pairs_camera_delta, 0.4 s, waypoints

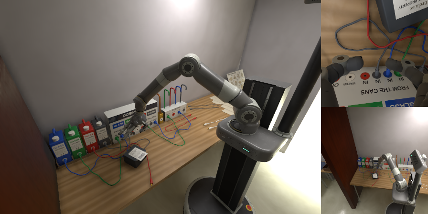R -177 197 1096, -17 86 48, -80 16 -58, 38, tips 0 -32 158, 30 125 157, 0 30 160, -30 124 157. Base. Camera 841, -1 -88 -48

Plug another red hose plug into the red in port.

position x=+12 y=+18 z=-24 rotation rx=+0.2 ry=+19.1 rz=+9.7 grip=-1 thumb thumb_x=+0 thumb_y=+0 thumb_z=+0 index index_x=+0 index_y=+0 index_z=+0 middle middle_x=+0 middle_y=+0 middle_z=+0 ring ring_x=+0 ring_y=+0 ring_z=+0
